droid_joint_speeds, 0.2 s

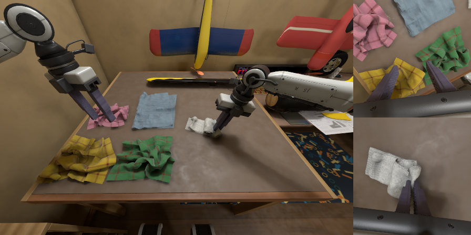R joints 91 46 -95 94 -82 76 52, 502 -187 805, 2 21 -98, -9 -97 -21, 8. L joints 96 56 -78 99 103 -102 30, 448 264 932, -4 -13 -99, -29 -95 14, 70. Torso joints 253. Base. Head 0 45. Camera 151 0 1225, 71 0 -71, 0 -100 0

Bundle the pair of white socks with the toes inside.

[0.26, -0.44, -0.12, -0.12, -0.18, 0.46, 0.40, 0.95, 0.00, 0.00, 0.00, 0.00, 0.00, 0.00, 0.00, 0.45, 0.001, 0.000, 0.000, 0.00, 0.00, 0.00]
